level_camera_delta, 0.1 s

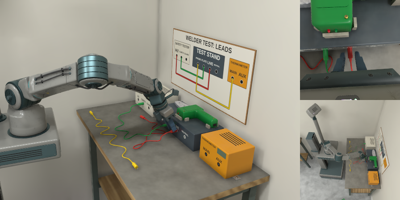R 108 622 1247, 42 90 13, 45 -8 -89, 26. Base. Camera 1482, 0 36 93, 100 -1 0

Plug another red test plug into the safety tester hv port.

R479467504500492500500 B500500500
